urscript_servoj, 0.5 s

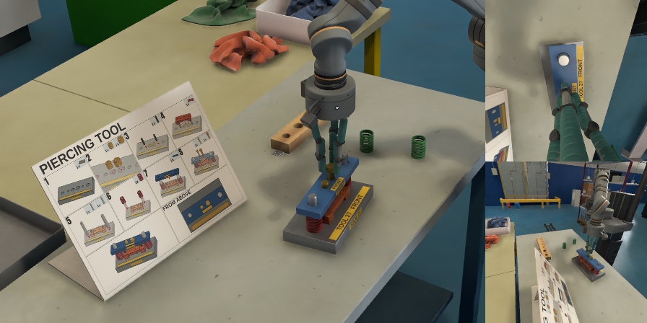R joints 7 -65 37 94 -17 57 88, 429 315 131, 2 -1 -100, -70 -72 -1, 20. Torso joints 824. Base. Camera -316 1513 1081, 53 -65 -55, -80 -59 -8
servoj([0.1262, -1.1418, 0.6388, 1.6478, -0.2880, 0.9957, 1.5356])
rq_move(214)
set_torso([0.824])
set_base([0.000, 0.000, 0.0000])

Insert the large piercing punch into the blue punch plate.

servoj([0.1376, -1.1513, 0.7144, 1.6581, -0.2574, 0.9050, 1.5627])
rq_move(235)
set_torso([0.823])
set_base([0.000, 0.000, 0.0001])
